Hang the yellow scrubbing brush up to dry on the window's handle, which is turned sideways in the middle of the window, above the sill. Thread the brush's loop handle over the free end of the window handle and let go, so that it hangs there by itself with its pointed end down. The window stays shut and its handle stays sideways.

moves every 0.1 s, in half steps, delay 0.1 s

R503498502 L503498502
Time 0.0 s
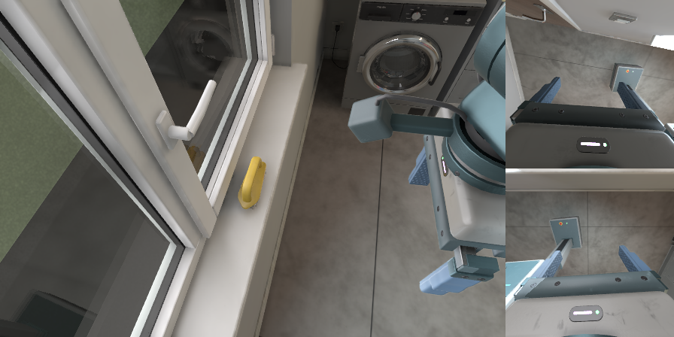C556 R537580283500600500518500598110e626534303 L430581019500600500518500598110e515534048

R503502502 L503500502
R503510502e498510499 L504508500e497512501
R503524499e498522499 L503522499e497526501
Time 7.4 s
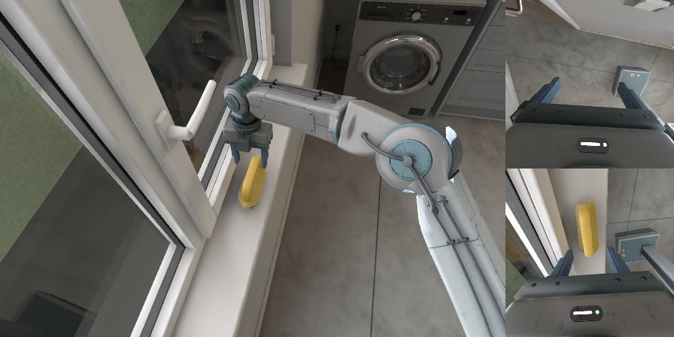C556 R482668369496599487596500474064e552596318 L430626020500600500518500598110e516579048

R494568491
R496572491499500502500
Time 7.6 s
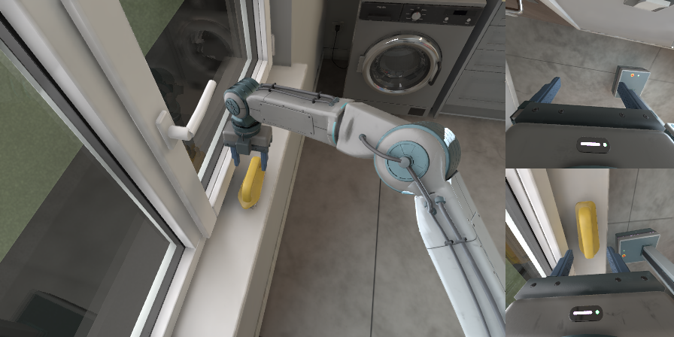C556 R481672368497599487596500474064e551597319 L430626020500600500518500598110e516579048

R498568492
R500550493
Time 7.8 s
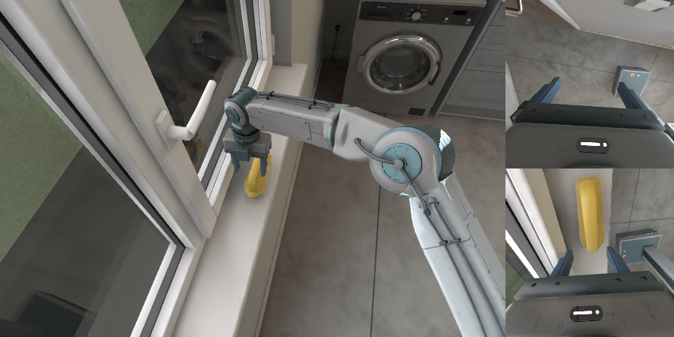C556 R481678368496599487596500474064e550599320 L430626020500600500518500598110e516579048

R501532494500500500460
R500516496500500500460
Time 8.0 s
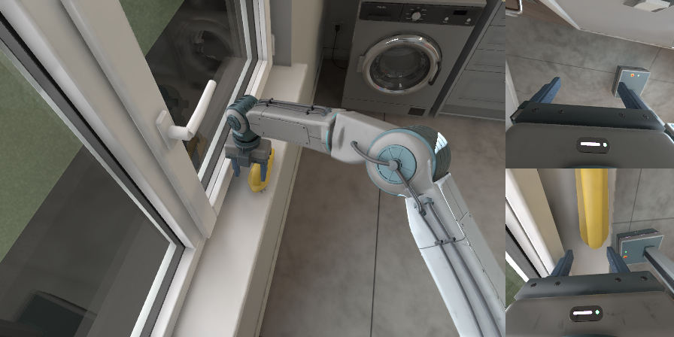C556 R480683367496599486596500474064e550600320 L430626020500600500518500598110e516579048

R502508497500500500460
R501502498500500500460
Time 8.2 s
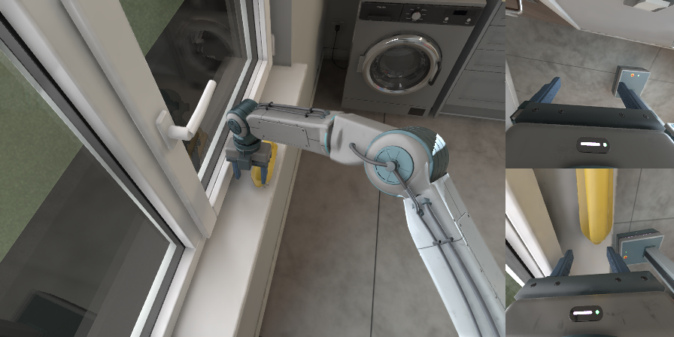C556 R480684367496599486596500474041e549600320 L430626020500600500518500598110e516579048

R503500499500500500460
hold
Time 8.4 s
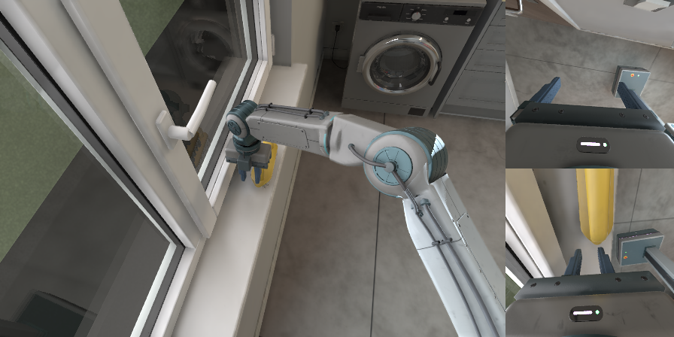C556 R480685367496599486596500474024e549601320 L430626020500600500518500598110e516579048

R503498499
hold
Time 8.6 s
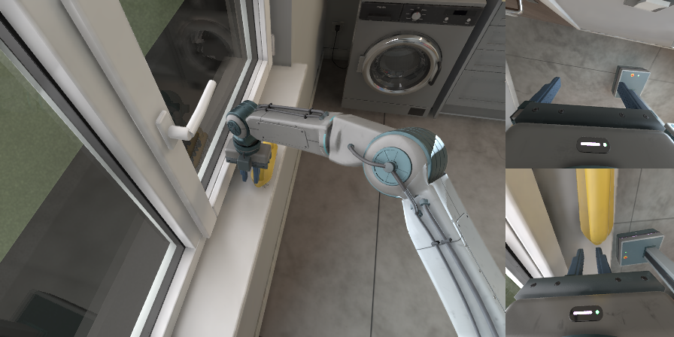C556 R480685367496599486596500474001e549601320 L430626020500600500518500598110e516579048

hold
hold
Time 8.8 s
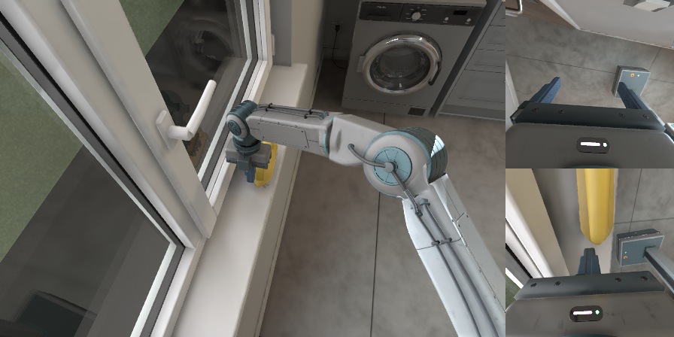C556 R480685367496599486596500474000e549601320 L430626020500600500518500598110e516579048

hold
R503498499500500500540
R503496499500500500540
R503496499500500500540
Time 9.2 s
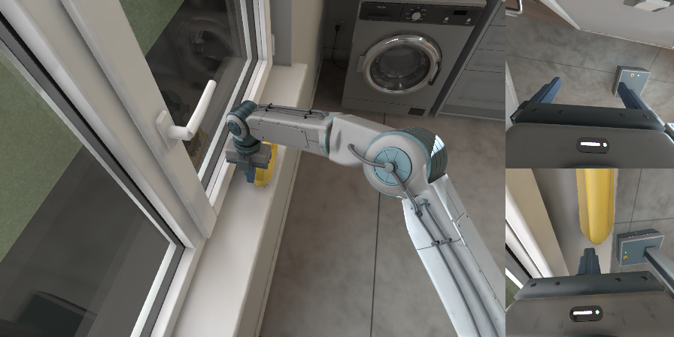C556 R480685367496599486596500474008e549601320 L430626020500600500518500598110e516579048

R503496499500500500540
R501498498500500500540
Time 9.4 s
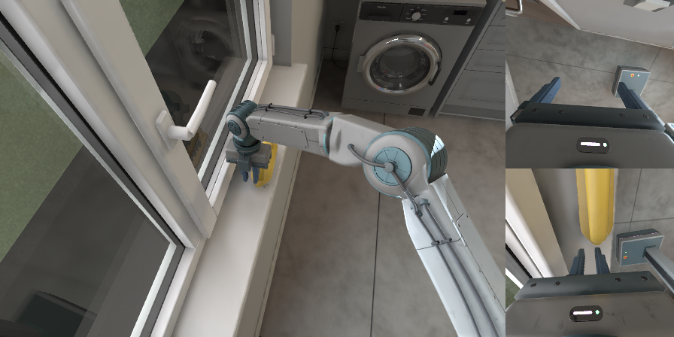C556 R480685367496599486596500474050e549601320 L430626020500600500518500598110e516579048

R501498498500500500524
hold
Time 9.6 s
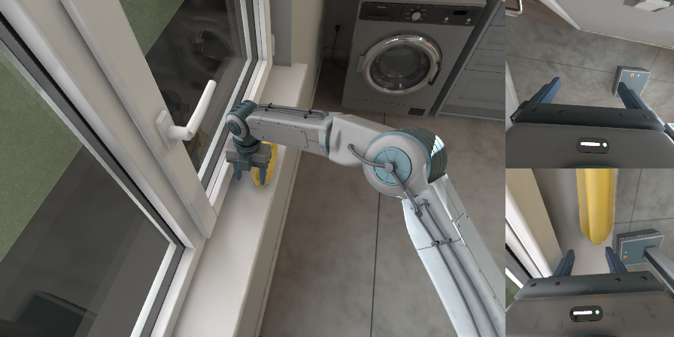C556 R480685367496599486596500474064e549601320 L430626020500600500518500598110e516579048

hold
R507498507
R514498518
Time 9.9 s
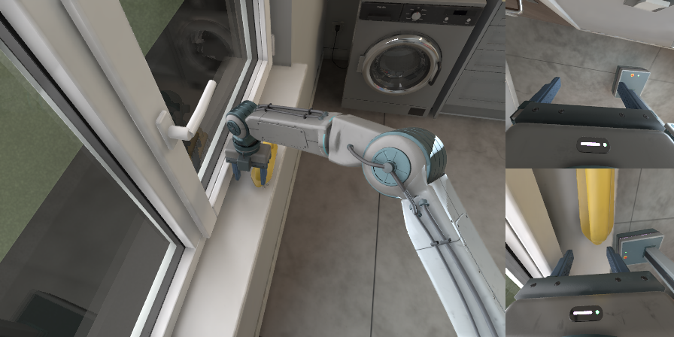C556 R480685367496599486596500474064e549601320 L430626020500600500518500598110e516579048

R525498539
R534498559
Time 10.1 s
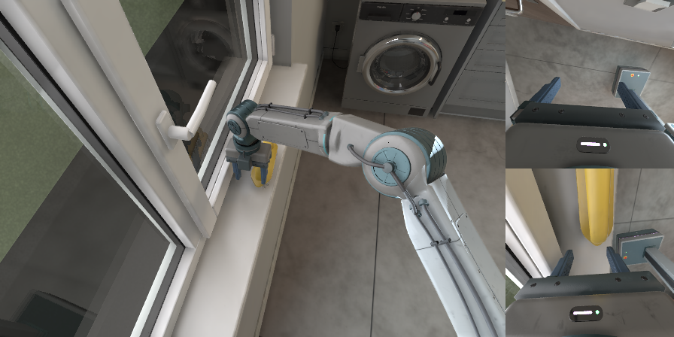C556 R481685368497599486596500474064e549602320 L430626020500600500518500598110e516579048

R540498572
R542498573
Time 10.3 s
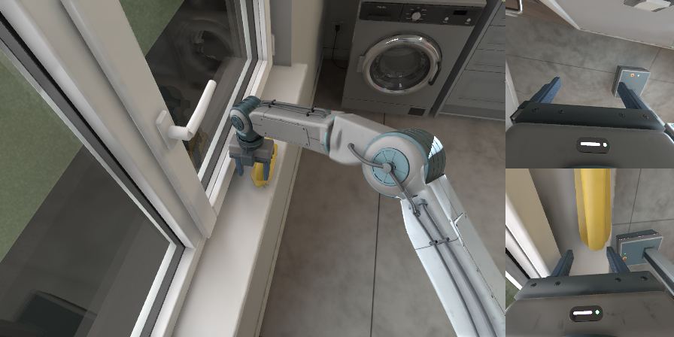C556 R484685373496599486596500474064e549604322 L430626019500600500518500598110e516579048

R536498560
R526496542
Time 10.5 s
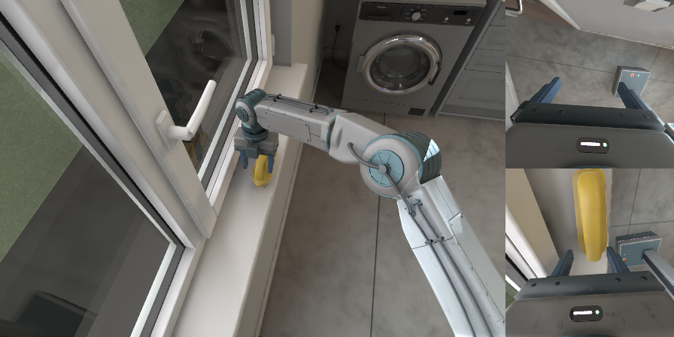C556 R487685379496599486596500473064e549607323 L430626020500600500518500598110e516579048

R517496525502502501460
R510496514502502501460
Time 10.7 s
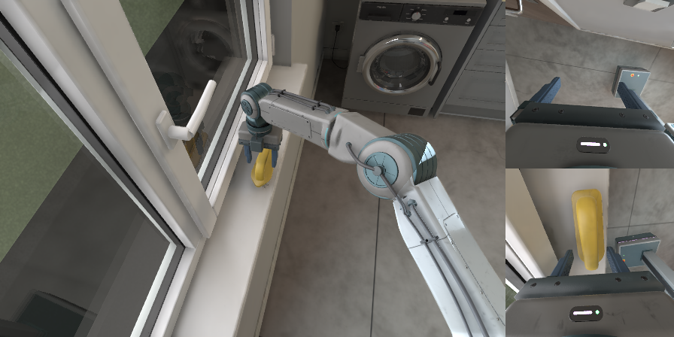C556 R489685383496599486596500474064e549609323 L430625020500600500518500598110e516579048

R506496506500500500460
R503496502500500500500
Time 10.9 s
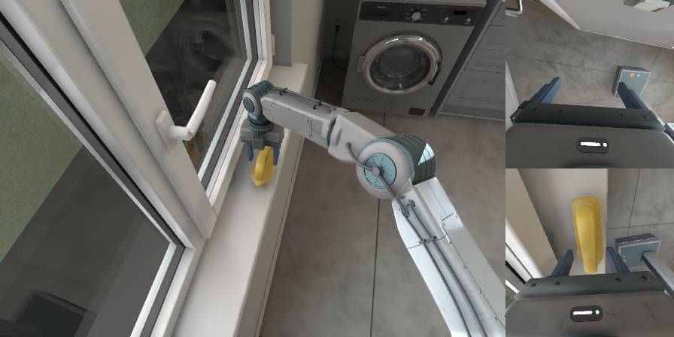C556 R490685384496599487596500473064e549609323 L430626020500600500518500598110e516579048

hold
R503498499500500500460
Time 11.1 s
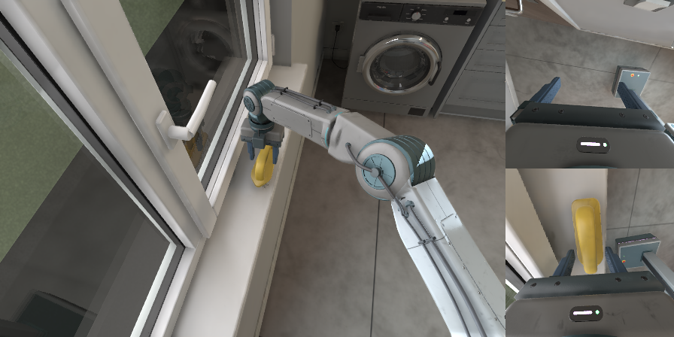C556 R490685384496599486596500473036e548609323 L430626020500600500518500598110e516579048

R503498499500500500474
hold
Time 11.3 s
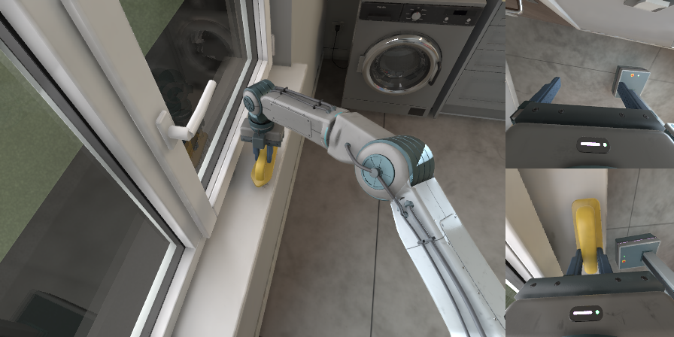C556 R490685384496599486596500473026e548610323 L430626020500600500518500598110e516579048

hold
hold
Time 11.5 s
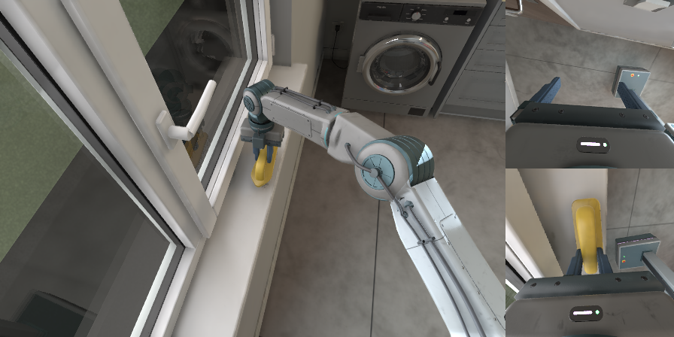C556 R490685384496599486596500473025e548610323 L430626020500600500518500598110e516579048

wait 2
R507484497502500501500
R511468497503496502500
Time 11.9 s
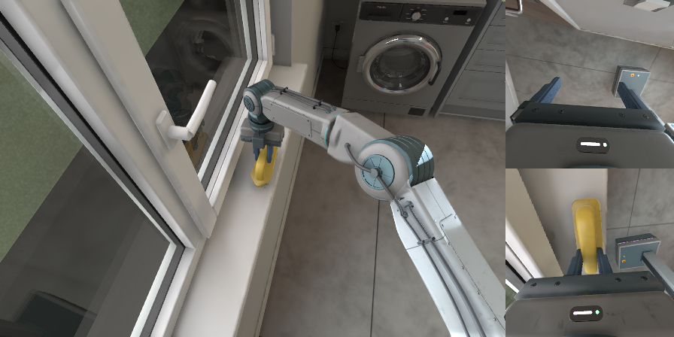C556 R490685384496599486596500473025e548609323 L430626020500600500518500598110e516579048

R515446495510488506500
R518430494519478512500
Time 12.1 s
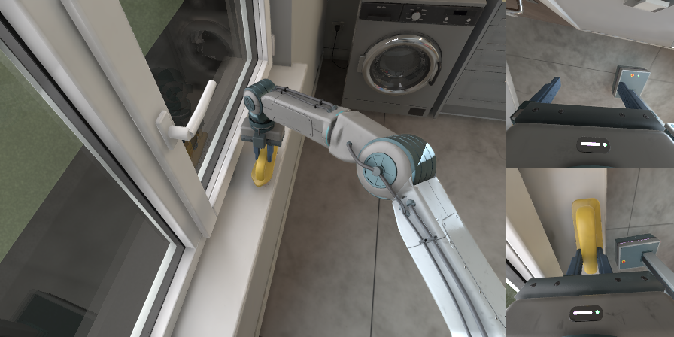C556 R490683384496599487597501474025e552607323 L430626020500600500518500598110e516579048

R517422492527470514500
R516418493530466516500
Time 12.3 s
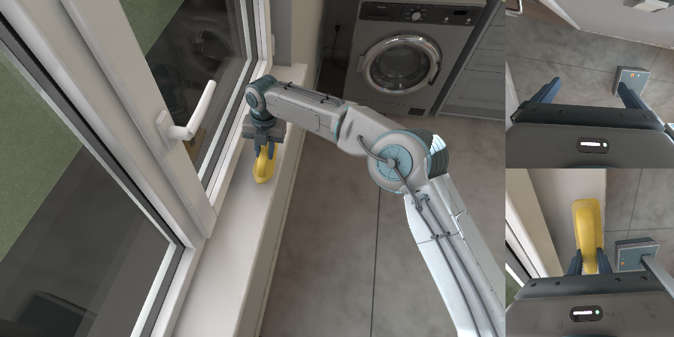C556 R492676384493600494598506483025e559602324 L430626020500600500518500598110e516579048

R512420491531464519500
R510420492531462519500
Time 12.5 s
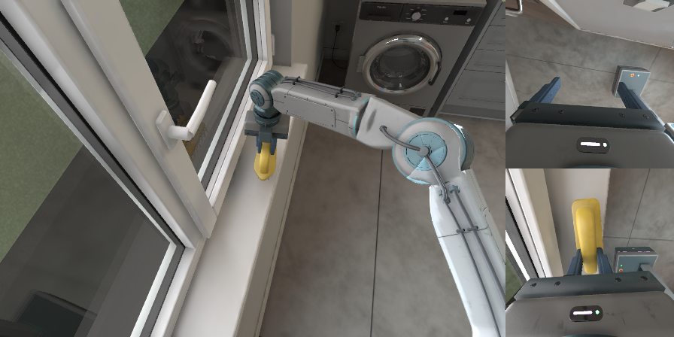C556 R493671383490599500599510490025e568599324 L430626020500600500518500598110e516579048

R507422493532462520500
R505422491532462520500
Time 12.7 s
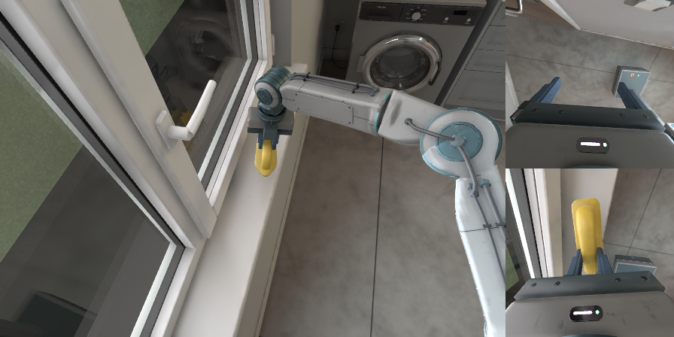C556 R493665383484598507599516502025e576598325 L430626020500600500518500598110e516579048

R505420489532462520500
R504420486531462519500
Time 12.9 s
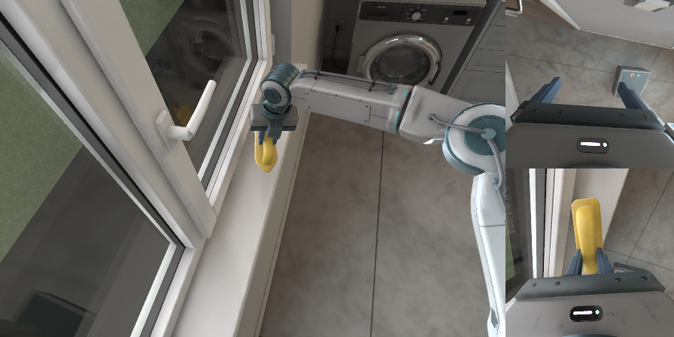C556 R493659382478596514597520514025e584599326 L430626020500600500518500598110e516579048

R501418484532462517500
R499420483532464517500
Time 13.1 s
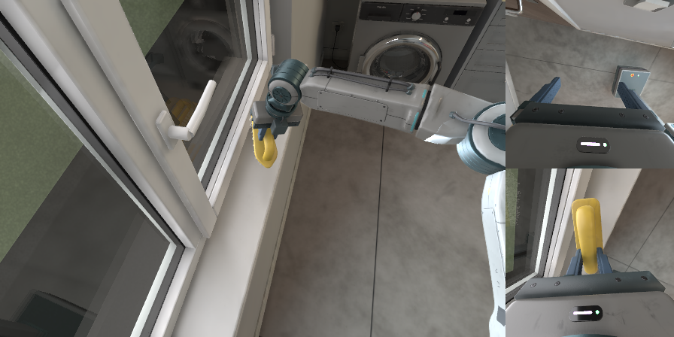C556 R494653381471594519594524526025e590601327 L430626020500600500518500598110e516579048

R497420482533464518500
R495420481532462520500
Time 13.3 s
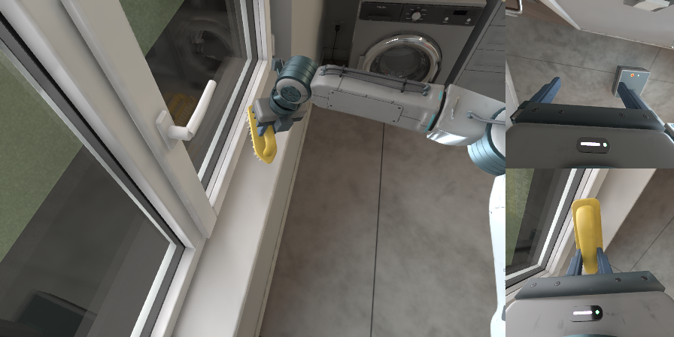C556 R493647380465590524589525537025e596603327 L430626020500600500518500598110e516579048

R494420480532462520500
R494420480532462520500
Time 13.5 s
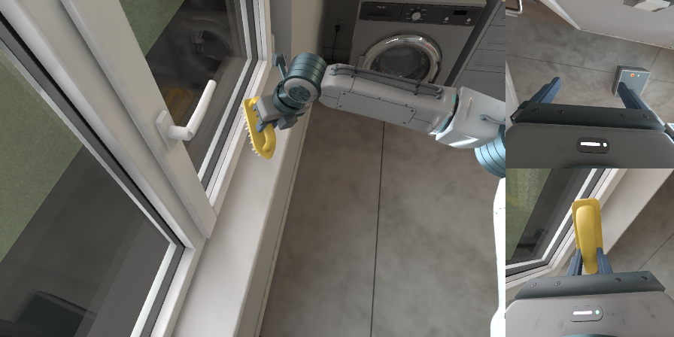C556 R493641379457586528584526549025e600607328 L430626020500600500518500598110e515579048

R490420478532462520500
R489418477532462520500
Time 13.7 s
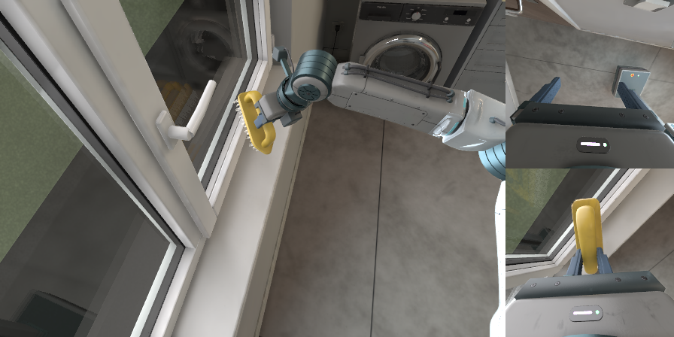C556 R492635377450581531577525559025e603611329 L430626020500600500518500598110e515579048

R486418477531464519500
R484418476531464519500
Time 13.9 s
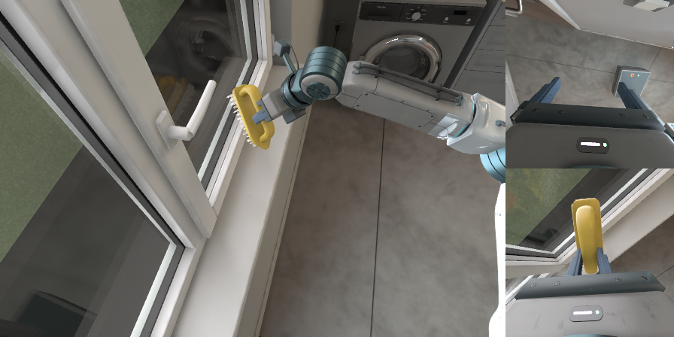C556 R490627375441574532566522571025e605614329 L430626020500600500518500598110e515579048

R483420478533464518500
R481420477533462518500
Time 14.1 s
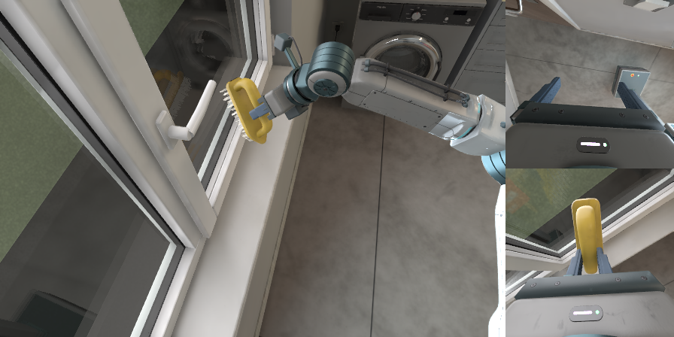C556 R489622374436570532560520577025e606614329 L430626020500600500518500598110e515579048

R479420477532462520500
R478420479532462520500
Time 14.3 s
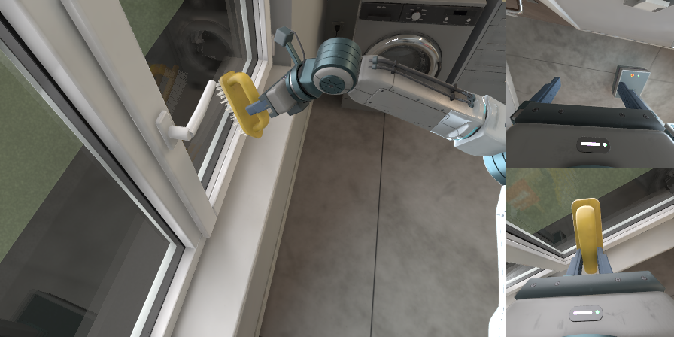C556 R487615372428562530548514586025e607614329 L430626020500600500518500598110e515579048

R474420481531464519500
R473424483529466518500
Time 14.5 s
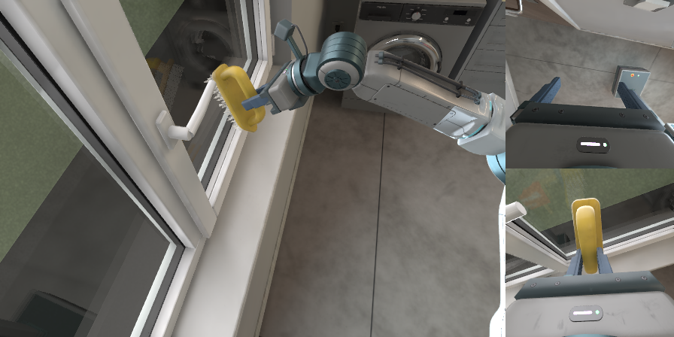C556 R485609370422556528538508592025e607612328 L430626020500600500518500598110e515579048

R475432487524474515500
R479444489517482511500
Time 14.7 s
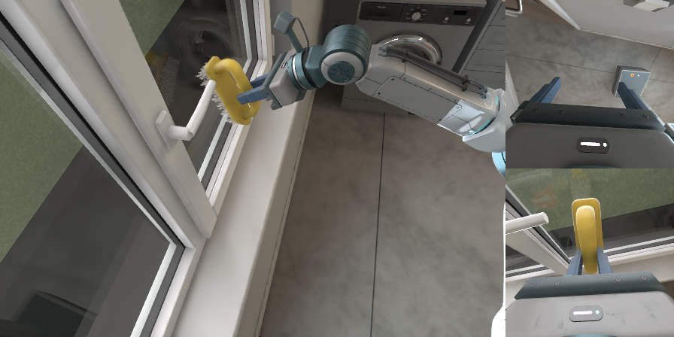C556 R483604369418552525532504595025e607608327 L430626020500600500518500598110e515579048

R487460494
hold
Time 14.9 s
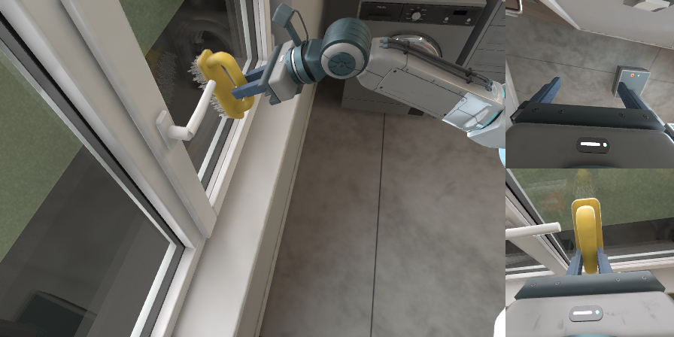C556 R480600369415548523527500596025e607603325 L430626020500600500518500598110e515579048

hold
hold
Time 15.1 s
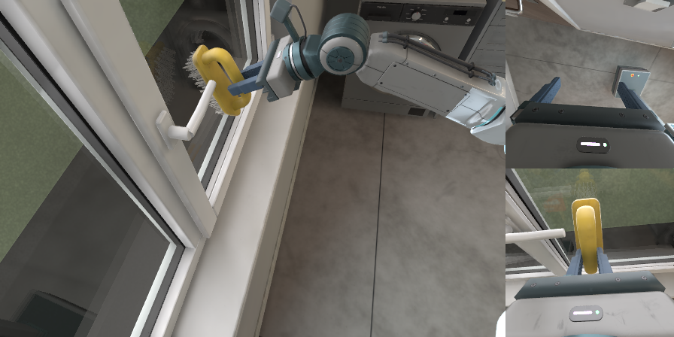C556 R480599369415548523526500597025e607602325 L430626020500600500518500598110e515579048

hold
hold
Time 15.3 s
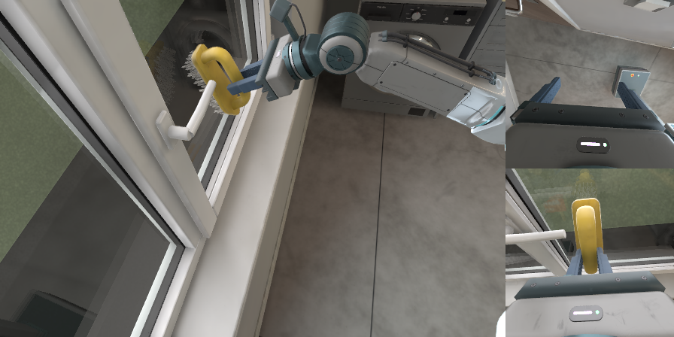C556 R480599369415547523526500597025e607602325 L430626020500600500518500598110e515579048

hold
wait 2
R504496498
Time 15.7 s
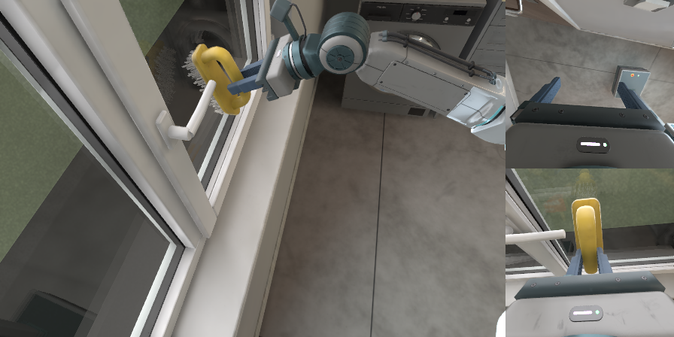C556 R480599369415547523526500597025e607602325 L430626020500600500518500598110e515579048

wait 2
R501498487
R499498478
R495498462
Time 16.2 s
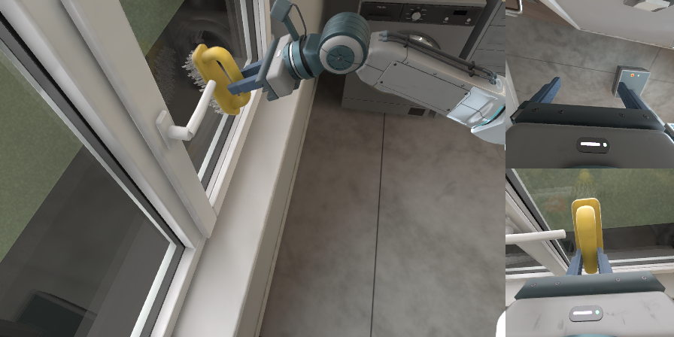C556 R480599368415548523526500596025e607602325 L430626020500600500518500598110e515579048

R492496453
R490496444
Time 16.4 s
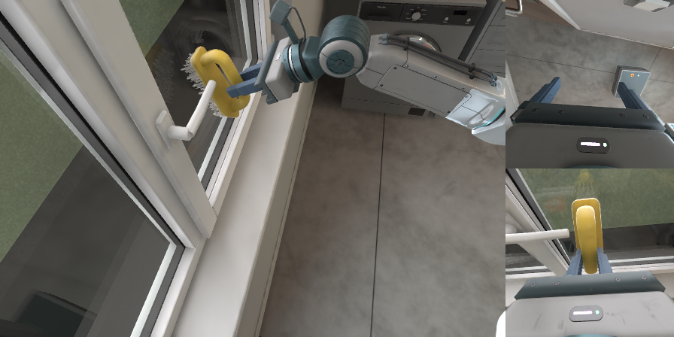C556 R479599365415547523526500596025e607602324 L430626020500600500518500598110e515579048

R489496442
R491498443
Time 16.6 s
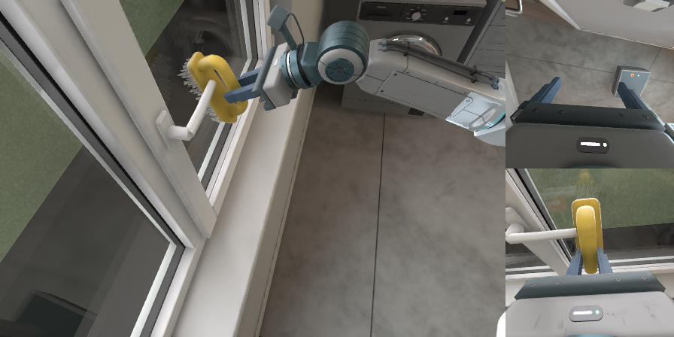C556 R478599360415548523526500596025e608601324 L430626020500600500518500598110e515579048

R491500443
R492506448
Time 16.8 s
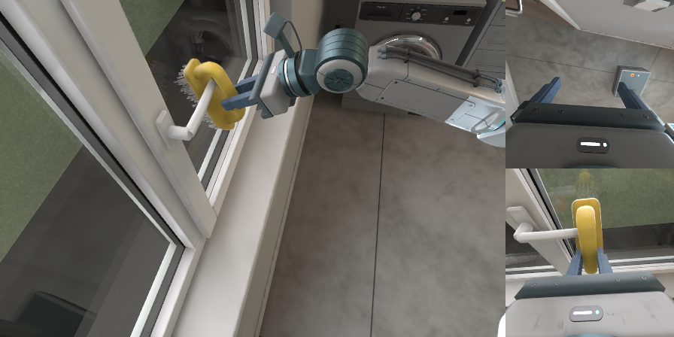C556 R477599355415547523526500596025e608600323 L430626020500600500518500598110e515579048

R494512456
R496516469
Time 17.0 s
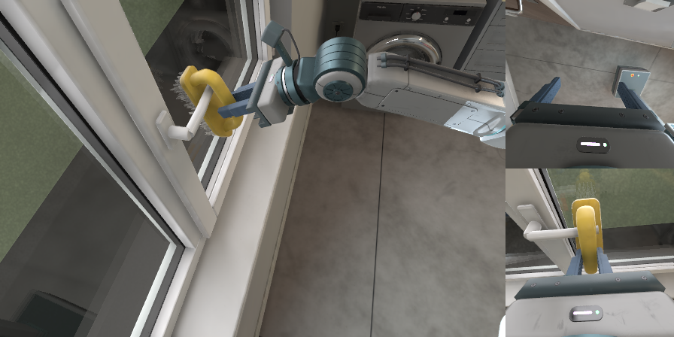C556 R476600351415547523526500596025e608599323 L430626020500600500518500598110e515579048

R497514482
hold
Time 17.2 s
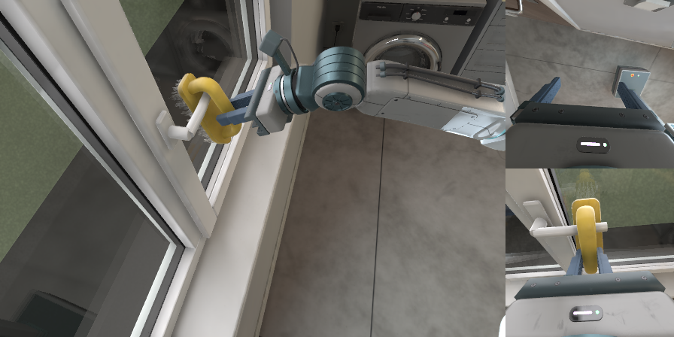C556 R475601350415547523526500596025e608600323 L430626020500600500518500598110e515579048

R502502497
hold
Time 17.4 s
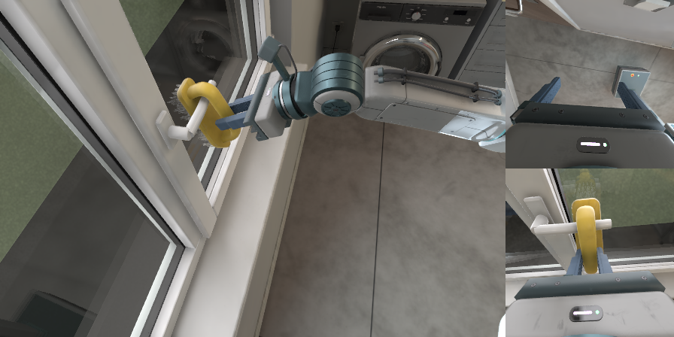C556 R475602349415547523526500596025e608601324 L430626020500600500518500598110e515579048

hold
hold
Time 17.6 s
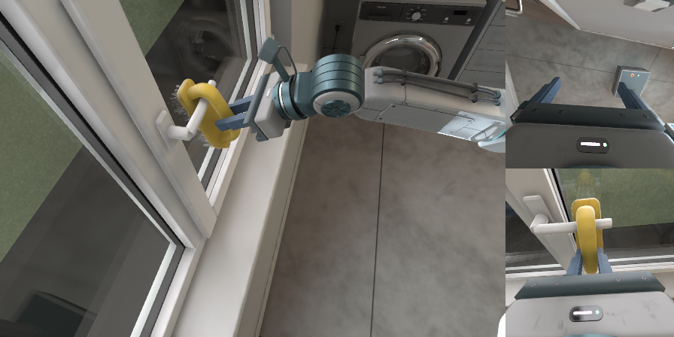C556 R475602349415547523526500596025e608601324 L430626020500600500518500598110e515579048

R503498499500500500524
hold
hold
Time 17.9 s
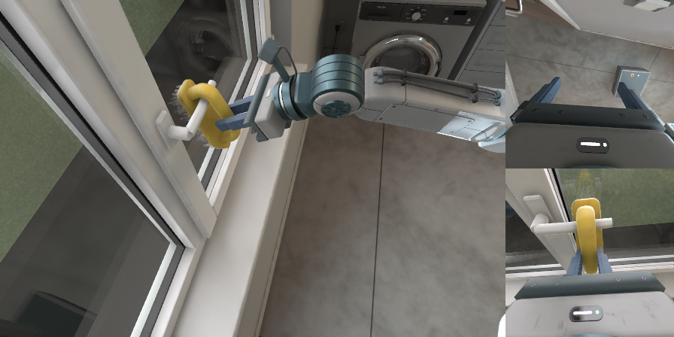C556 R475602349415548523526500597031e608601324 L430626020500600500518500598110e515579048

hold
hold
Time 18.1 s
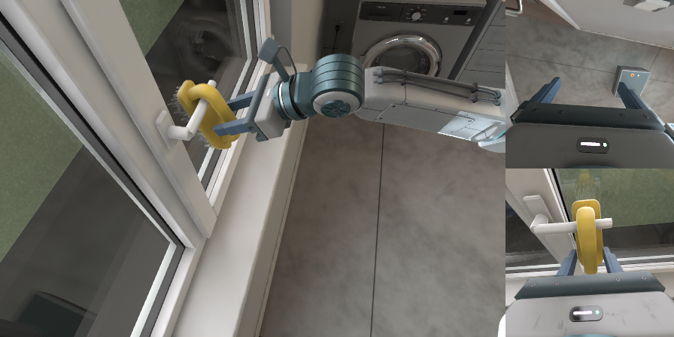C556 R475602349415548523526500596049e608601324 L430626020500600500518500598110e515579048

hold
R508494498499500502540
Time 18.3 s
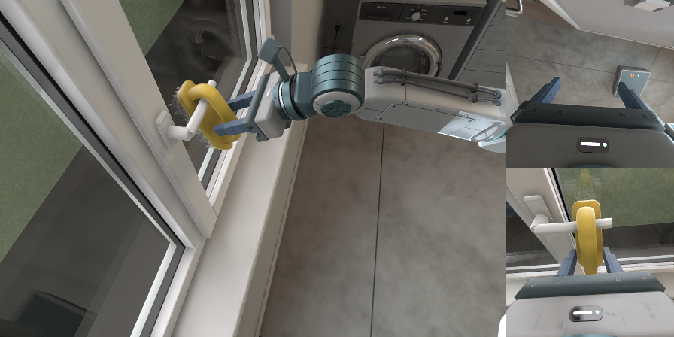C556 R475602349415548523526500596049e608601324 L430626020500600500518500598110e515579048

R519488495499500502540
R537478485500500500540
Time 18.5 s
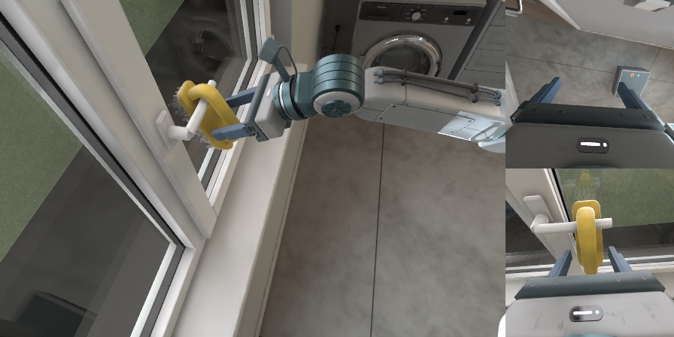C556 R476602349415547523526500596089e609602324 L430626020500600500518500598110e515579048

R559466473
R575456455
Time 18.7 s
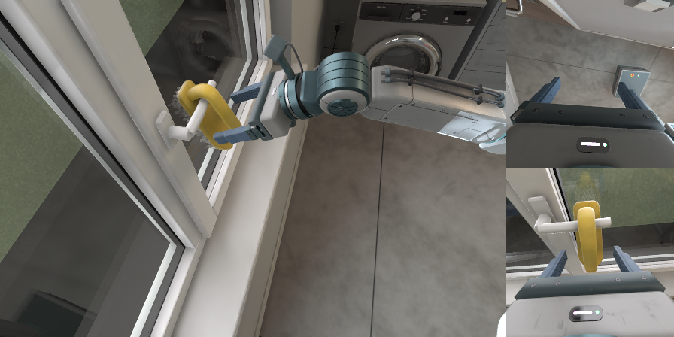C556 R479600348415547523526500596089e611605325 L430626020500600500518500598110e515579048

R580452439
R577452425
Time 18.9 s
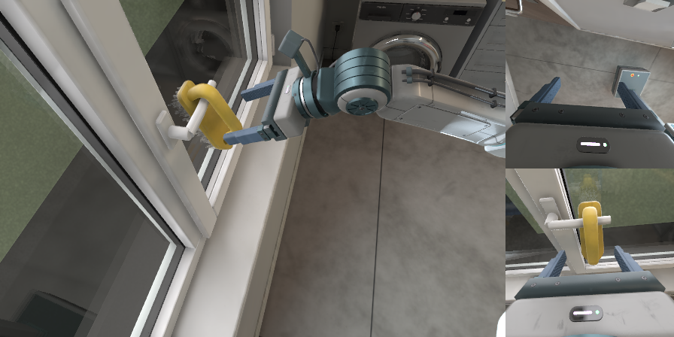C556 R486596343415547523526500596110e613610326 L430626020500600500518500598110e515579048

R568456417
R556464422
